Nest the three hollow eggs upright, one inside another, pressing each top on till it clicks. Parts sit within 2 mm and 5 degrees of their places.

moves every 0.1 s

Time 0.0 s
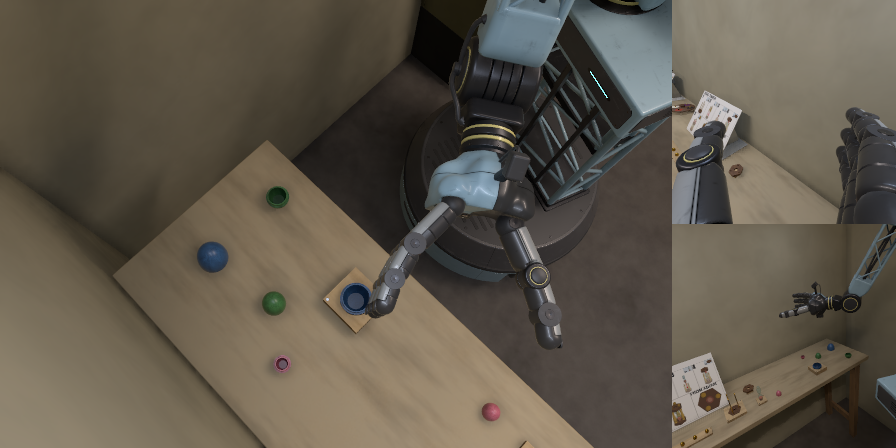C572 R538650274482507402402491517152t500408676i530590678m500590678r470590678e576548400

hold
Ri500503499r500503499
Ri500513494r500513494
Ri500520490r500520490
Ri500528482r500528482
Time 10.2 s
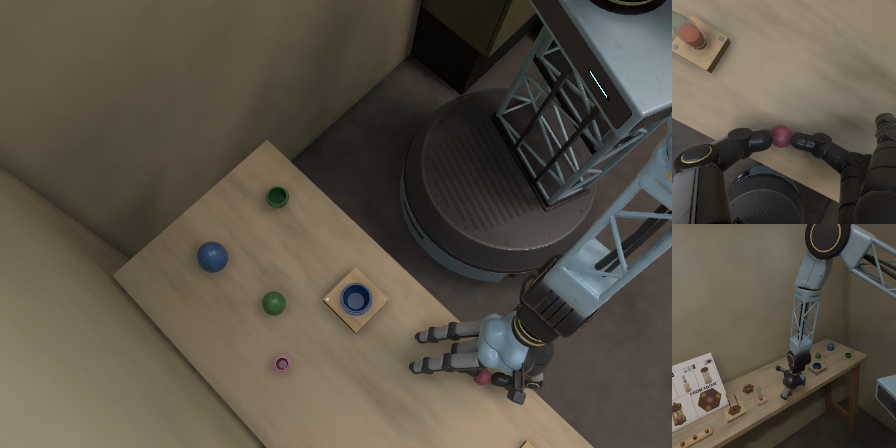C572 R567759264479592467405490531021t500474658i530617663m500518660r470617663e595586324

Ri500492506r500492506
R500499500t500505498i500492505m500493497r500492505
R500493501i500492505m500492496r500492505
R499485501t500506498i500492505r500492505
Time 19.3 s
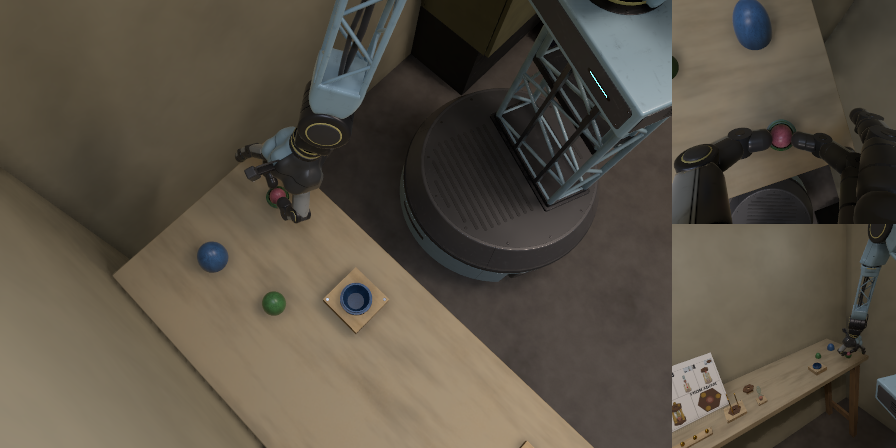C572 R475754347464592489455493589023t500473658i530594676m500519661r470594676e535582376

R500494500t500495500i500502499m500506500r500502499
R501486499t500493500i500515492m500510500r500515492
R501474493500501500500t500490501i500517491m500512499r500517491
R500468487500502500500t500490505i500517490m500512501r500517490
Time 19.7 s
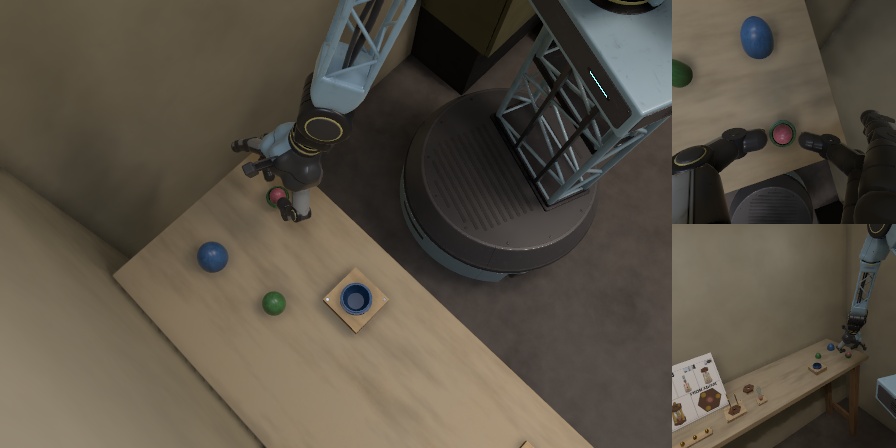C572 R475746345463592489456493590040t500466659i530608669m500530661r470608669e541577374

R500475478500503500500t500489510i500515489m500511507r500515489
R500486473500503500500t500493507i500513490m500508507r500513490
R499492470501503501500t500498503i500510492r500510492
R500494469501503501500t500499500e529508458
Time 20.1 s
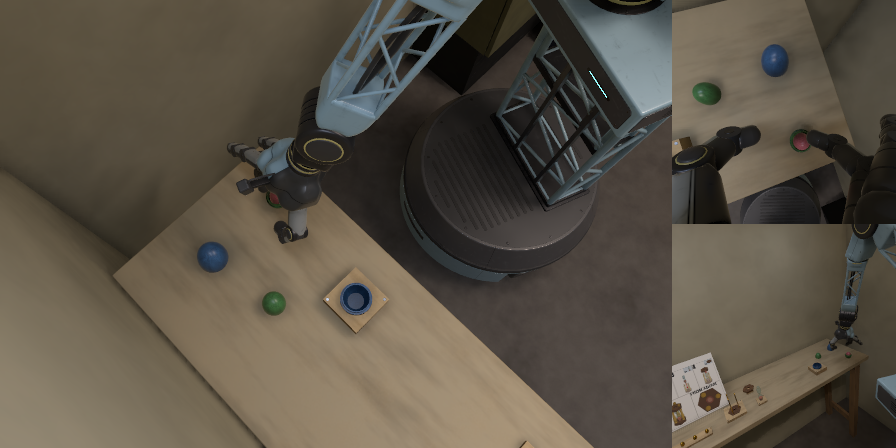C572 R475740334463592491460493592058t500458667i530623658m500539668r470623658e554575359

R500496465500504501500t500499500e527511459
R500498463501505501500t500500499e527514459
R500500457501505502500i500501499r500501499e528518457
R500501449501505502500e531524453
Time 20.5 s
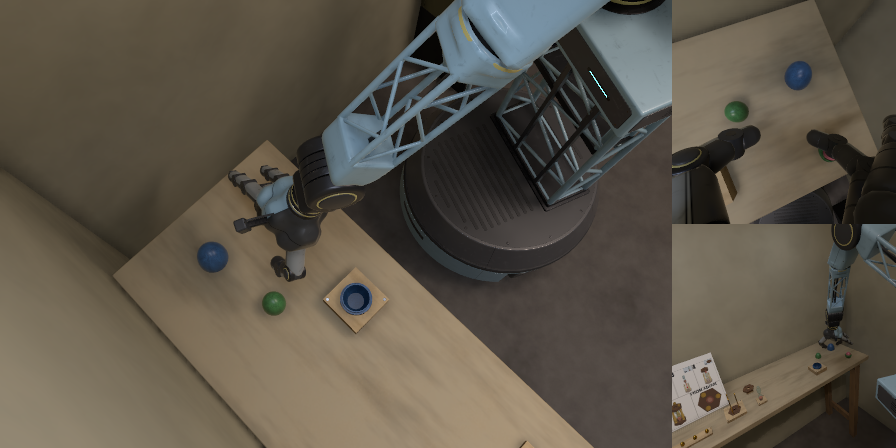C572 R474739317461592494467492594058t500458666i530624657m500540668r470624657e565581343

R500505448500505502500e531528453
R499509454500505501500e526530459
R500513465500503501500
R500517477500502501500
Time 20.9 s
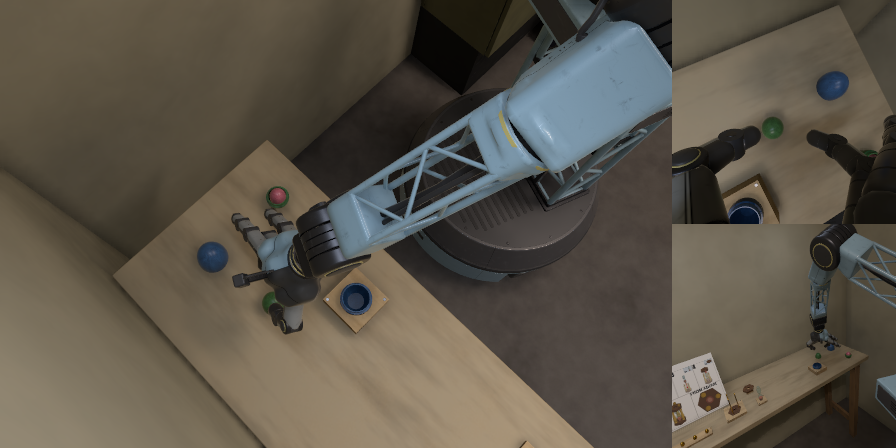C572 R474743299459591496473492596058t500458666i530625657m500540668r470624657e576593326

R500516488
R500511495
R499506499
hold
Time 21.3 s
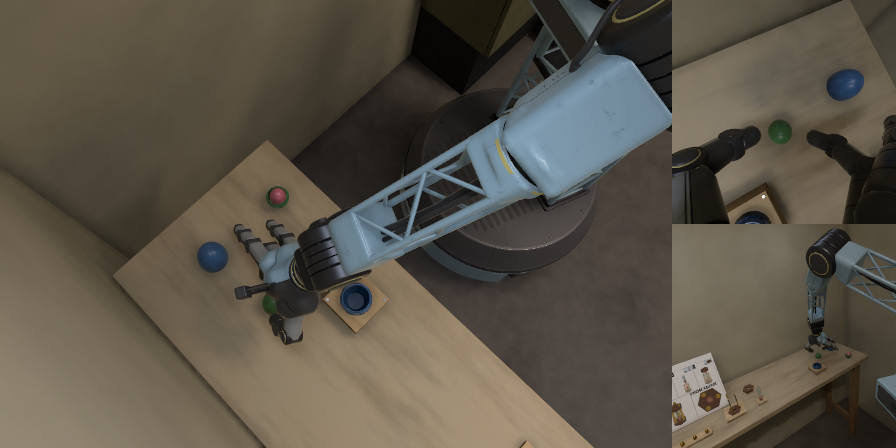C572 R474748297459591497474492596058t500458666i530625657m500540668r470624657e576598322

hold
hold
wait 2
R500507501t500503495m500497495
R500514501t500505493m500495493
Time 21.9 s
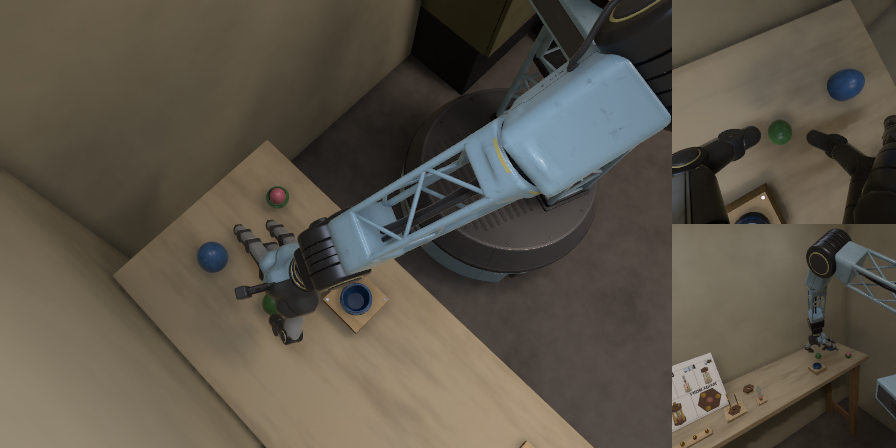C572 R474749297459591496473492596056t500459665i530625657m500539667r470625657e575599322

R499519501m500495493
R499520501t500502496m500496497
R500516501t500501498m500496499
R500510500t500501499m500495500
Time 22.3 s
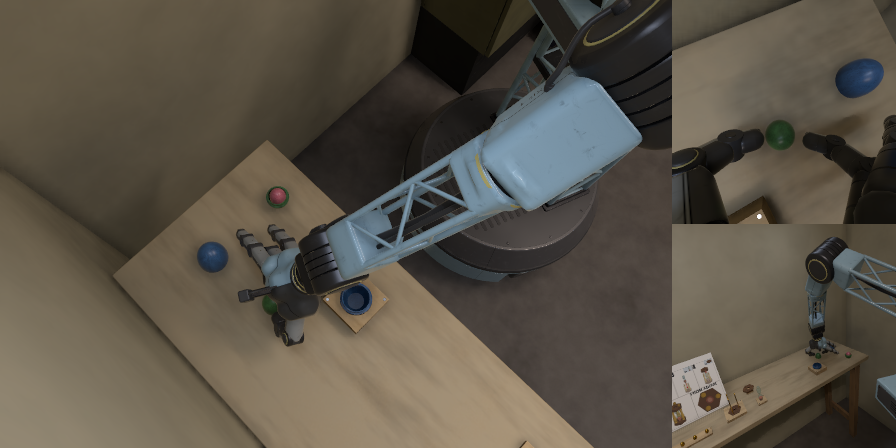C572 R474757297459591497473492596046t500464658i530625657m500533660r470625657e572603320

R500505500t500502501m500495500
Rt500503501m500495500
Rt500503501m500495500
Rm500495500
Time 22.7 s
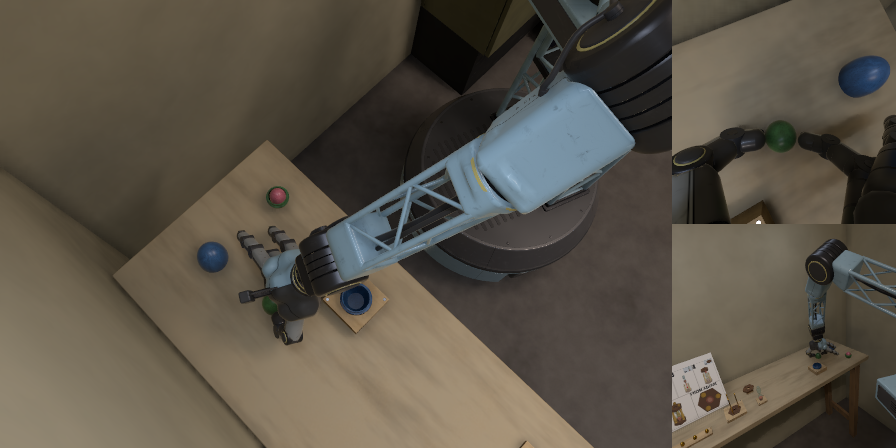C572 R474758297459591496473492596037t500466658i530625657m500527660r470625657e571604320

Rt500505500m500495500
Rt500506500m500495500
Rt500501500m500499500
Rt500502499i500498502m500496498r500498502
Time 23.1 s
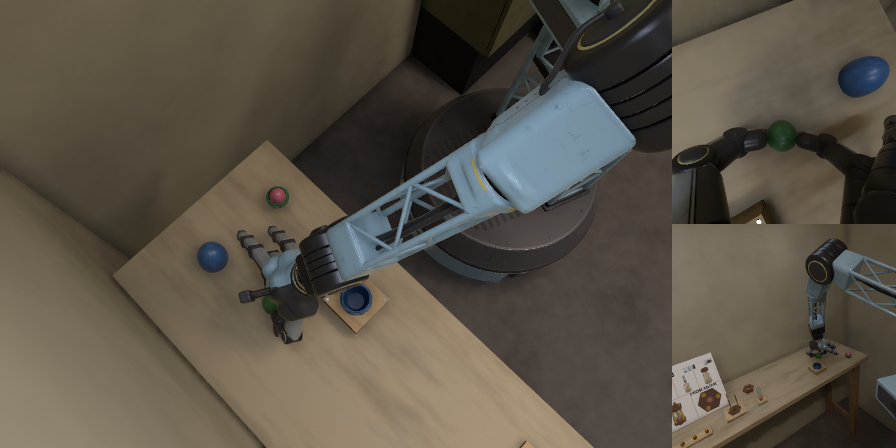C572 R474758297459591496473492596033t500468659i530625657m500524661r470625657e571604320

Rt500503498i500494505m500494497r500494505
Rt500503498i500493506m500494497r500493506
Rt500504498i500492506m500493497r500492506
Ri500492506r500492506
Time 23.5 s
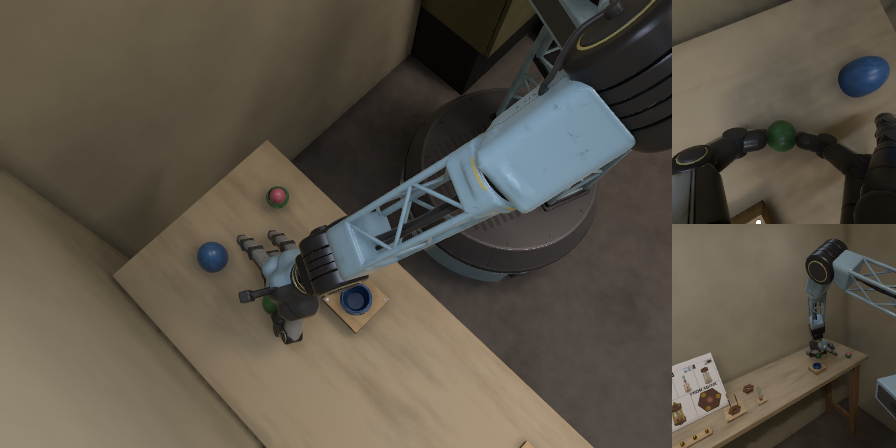C572 R474758297459591496473492596032t500468658i530617663m500524661r470617663e571604320

R501499500t500505498i500492506m500492497r500492506
R501493500i500492505m500491496r500492505
R500484502i500492505r500492505
R500473508500498500500i500492505r500492505
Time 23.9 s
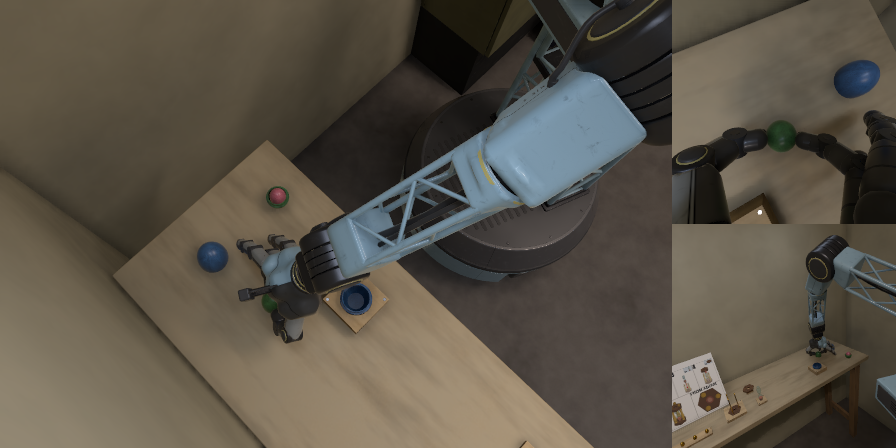C572 R474754297459591496473492596032t500468658i530607670m500524661r470607670e572602321

R502465516500497500500t500506498i500492505r500492505
R504467531500496500500i500492505r500492505
R505475544500495500500i500492504r500492504
R505486548500495500500
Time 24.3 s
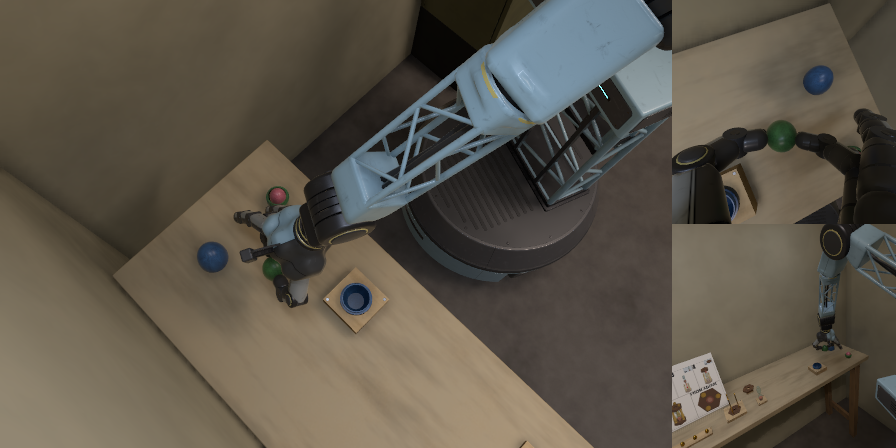C572 R476741312459591493467492594032t500468659i530598675m500524661r470598675e570586334

R505495548500495500500
R506499545501495500500
R505500544501495499500
R506500544500496499500i500499501r500499501
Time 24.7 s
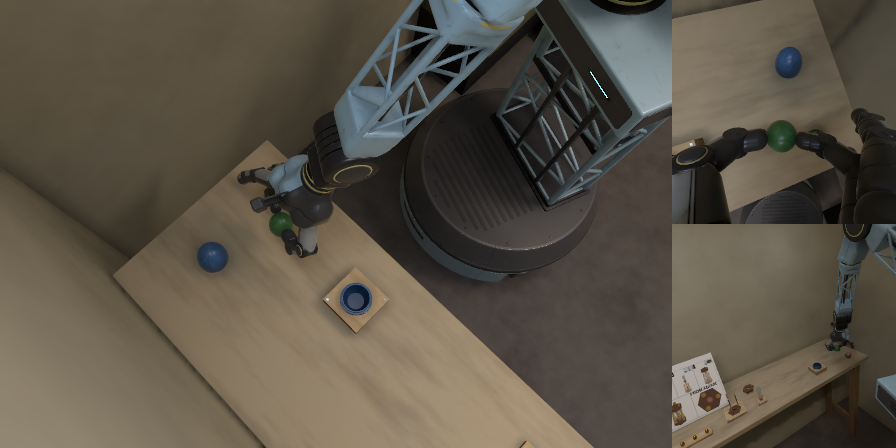C572 R478740331459591491460491591032t500468659i530596676m500524661r470596676e560576352

R505502544500496499500
R505503542500497499500
R504505534500498499500e481495533
R503507526e485499523
